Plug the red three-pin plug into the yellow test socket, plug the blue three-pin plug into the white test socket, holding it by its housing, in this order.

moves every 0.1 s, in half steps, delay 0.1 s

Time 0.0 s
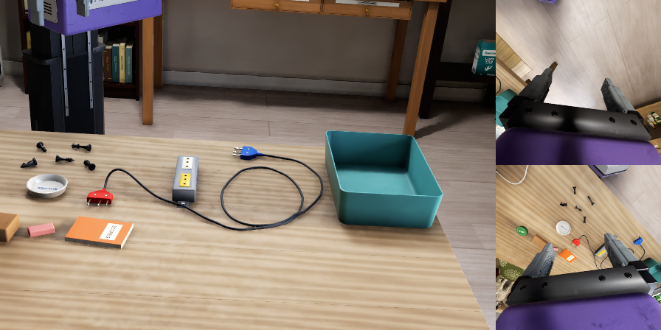C527 R415603595500600500566500575094e343581622 L562612737500600500566500575094e481541752

hold
R509514486497494500500
R523534467494486501493
R535558449487468503500
R541574438481446505480
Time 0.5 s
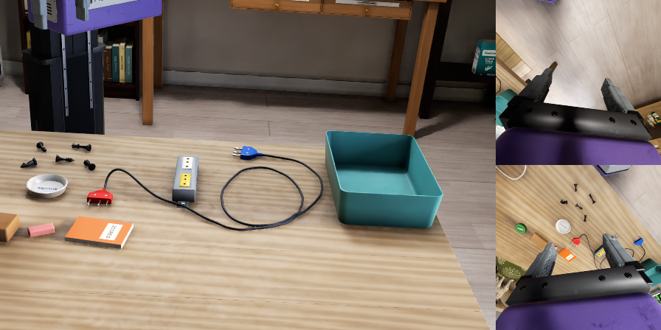C527 R417606592500600498563501578087e344581622 L562611738500600500566500575094e481541752

R540582440474426507500
R536580444470414511500
R533576452467410514500
R530572458467410517500
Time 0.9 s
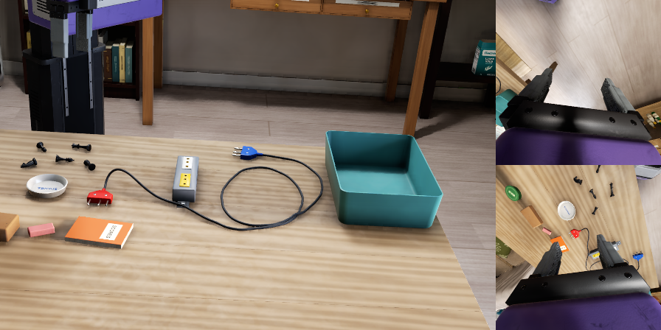C527 R423618583499599485530514594068e347583620 L562612737500600500566500575094e481541752

R529570459466412521500
R528570461468412526500
R526570462467414530500
R527568465469414534500
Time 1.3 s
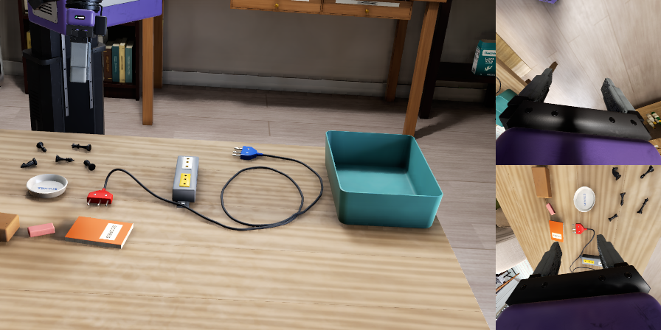C527 R428629577498595468482531593068e348585619 L562612737500600500566500575094e481541752

R525570467468416538500
R524570468468416541500
R523572467467420546500
R523572467467420548500
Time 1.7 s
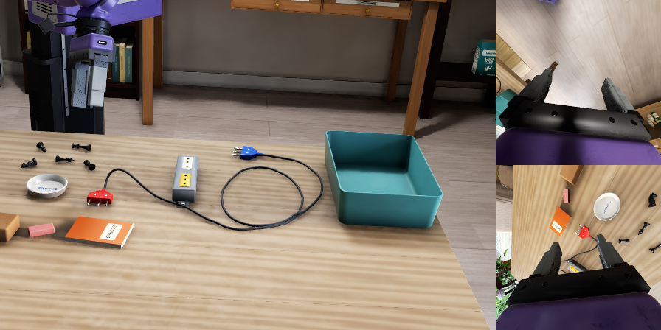C527 R431640571498587452438537569068e351586618 L562612737500600500566500575094e481541752

R523576467468424551500
R523580467469426555500
R524586465470430558500
R524592465471436557500
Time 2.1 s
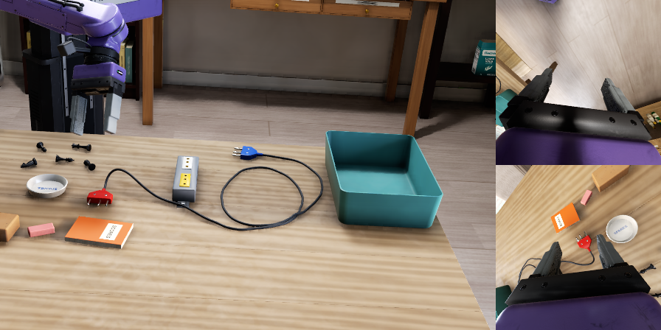C527 R435652566498577437408524532068e356587616 L562612737500600500566500575094e481541752

R521590468476448548500
R515580476483464533500
R508562484489480519500
R503544490
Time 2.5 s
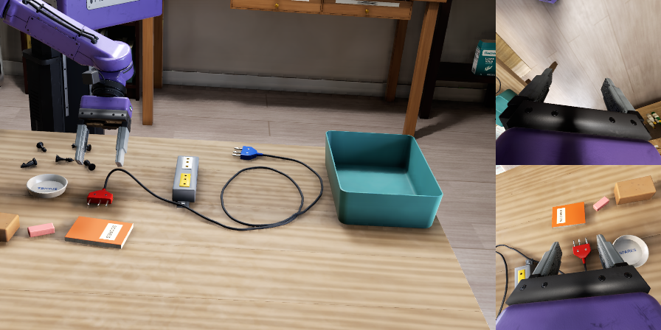C527 R438665561498569427400502505068e365589615 L562612737500600500566500575094e481541752

R502526494
hold
hold
hold
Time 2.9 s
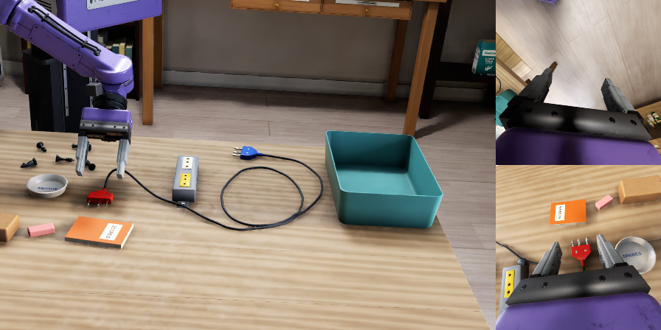C527 R438669560498567426400500502068e368591614 L562612737500600500566500575094e481541752

hold
R501522498503500500494
R500544497506500499492
R499558494
R499554494
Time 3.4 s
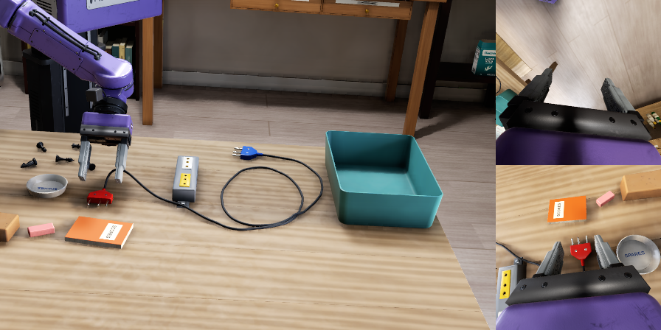C527 R439673560498568427400500502060e369592614 L562612738500600500566500575094e481541752

R499544494
R500530497
R500518500
hold
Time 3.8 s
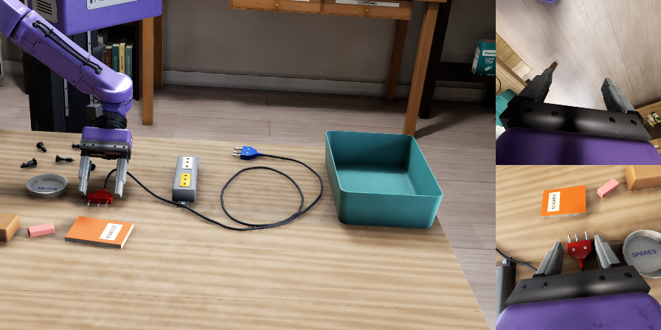C527 R439680559498569428400500502060e371596614 L562612737500600500566500575094e481541752

hold
hold
hold
R500500500500500500470
hold
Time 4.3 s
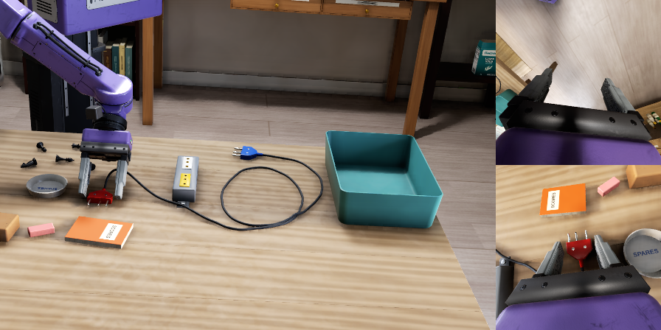C527 R439681559499569427400500502060e371596614 L562612737500600500566500575094e481541752

hold
hold
R504480501503496503500
R512446505505492507500
R525418511514478517500
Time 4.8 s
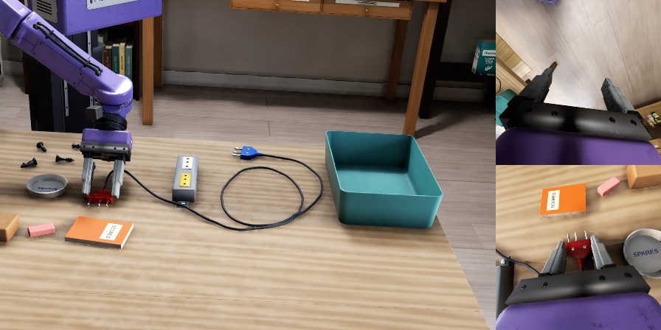C527 R439680559499569428400500502047e371596614 L562612737500600500566500575094e481541752

R538408516526460532500
R549420523537442544500
R555438525543430549500
R555454525547424547500
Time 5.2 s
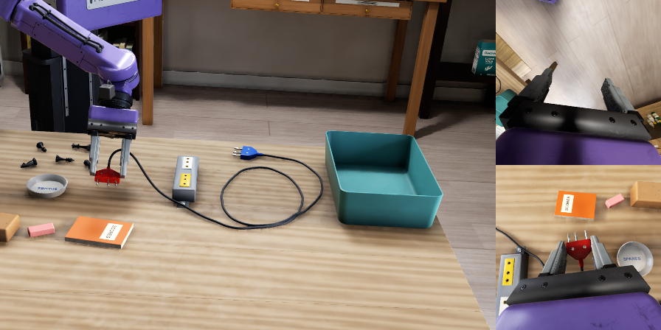C527 R443668561500576435402487485047e370589615 L562611738500600500566500575094e481541752

R555466525547420544500
R553476524546416539500
R553482524546412533500
R553490524543410526500
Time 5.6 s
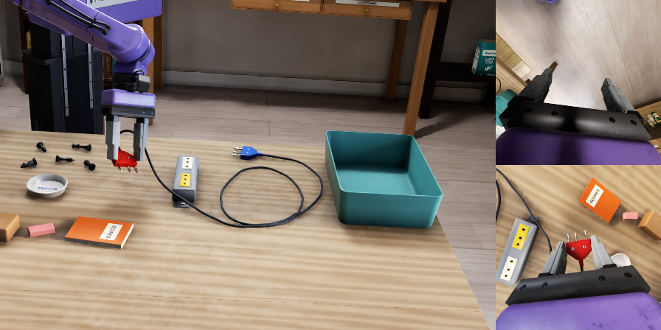C527 R452662565501590456423473443047e376585616 L562612737500600500566500575094e481541752

R553496524545408522500
R555506525542406515500
R556518526544406510500
R553532524537418505500
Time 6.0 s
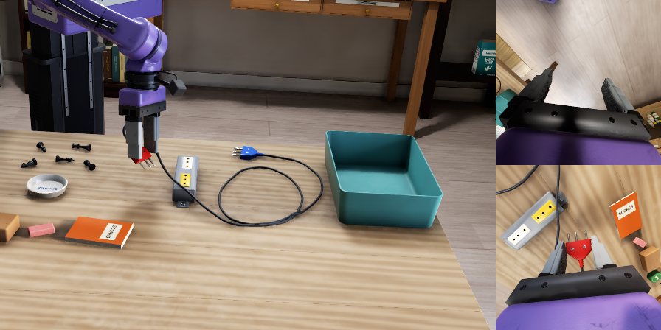C527 R460661568504598481462483409047e386587617 L562612737500600500566500575094e481541752

R543542520526442501500
R531552513514466499500
R519556508
R516546503503492497500
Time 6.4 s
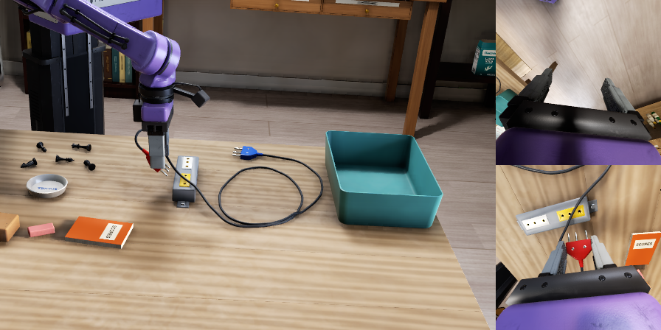C527 R467667571505600499498499400047e397594619 L563612737500600500566500575094e481541752

R520528501501498493500
R527508499500498487500
R531494500500500479500
R541488501499500467500
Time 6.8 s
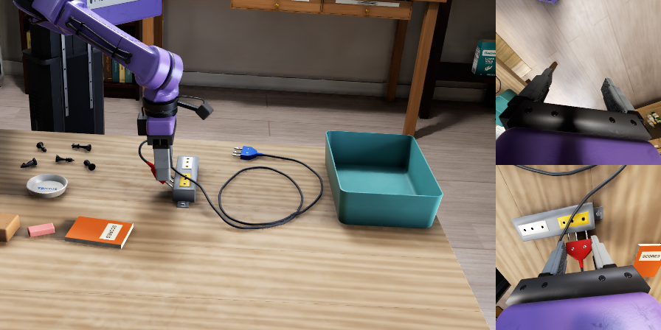C527 R469673572507600501501501400047e400598620 L562611737500600500566500575094e481541752

R551488501498500462500
R546490502500500466500
R530492502501500474500
R514484502501500483500
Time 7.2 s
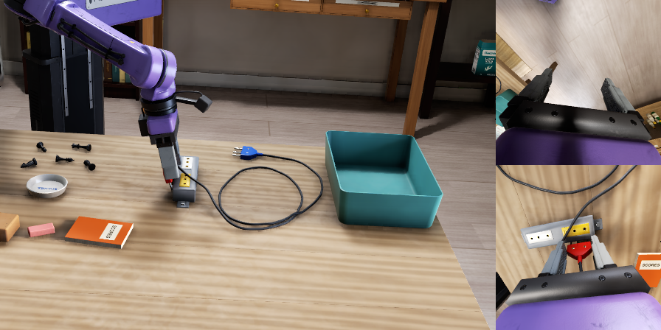C527 R474671572522598500501500400047e395599618 L562611738500600500566500575094e481541752

R502474501501500490500
R507464501501500496500
R520462501500500500500
R533470501
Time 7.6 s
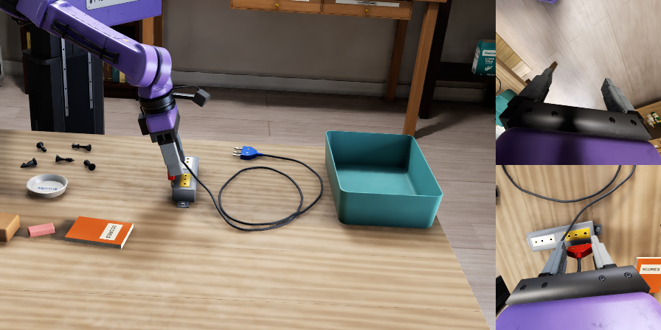C527 R476669572528596500501500400047e392598617 L562611737500600500566500575094e481541752

R541482501500500503500
R536494501 L500500500
R523504501
R510506501499500502500
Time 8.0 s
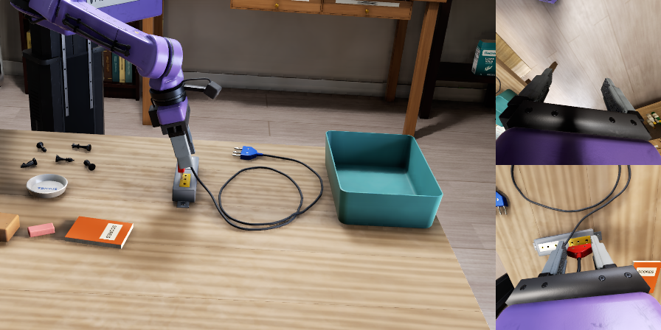C527 R481665572527596501501501400047e399598619 L562612738500600500566500575094e481541752

R503506500
hold
hold
L500500500
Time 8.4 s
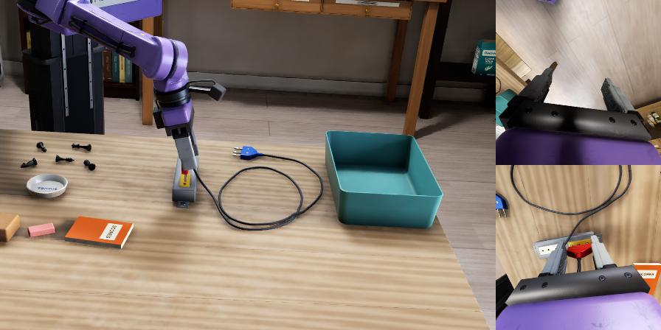C527 R482666572526597500501500400047e401599620 L562611737500600500566500575094e481541752

hold
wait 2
R500502500499500504500
R500504500499500510500
R500506503
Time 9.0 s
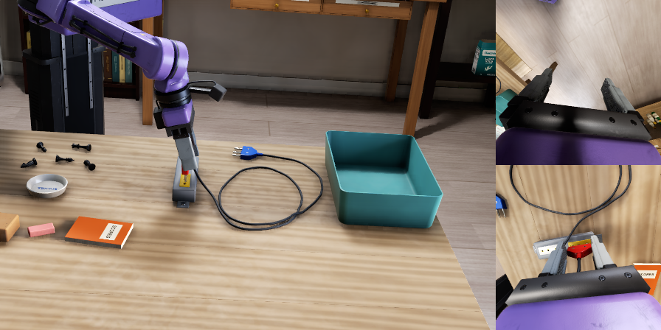C527 R482666572525597500501500400047e401599620 L562611737500600500566500575094e481541752

R500508503499500507500
R500510503
R498512499
R498510499
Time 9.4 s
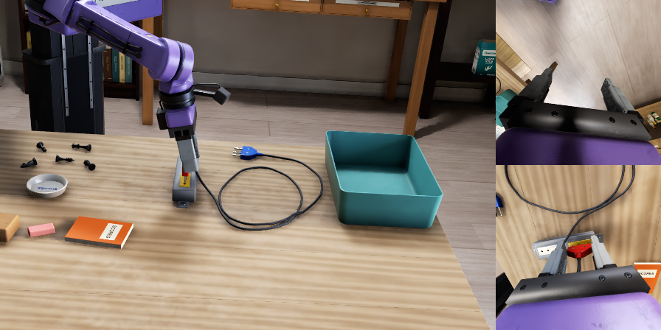C527 R483667572521598500501500400047e404599622 L562612737500600500566500575094e481541752

hold
hold
hold
R500510500
R500520500
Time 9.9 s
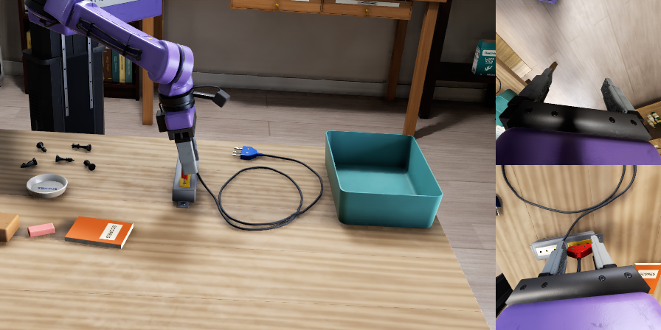C527 R482668572521598500501500400047e405600622 L562612737500600500566500575094e481541752

R502530501
R503536500
R503538500
R503536500
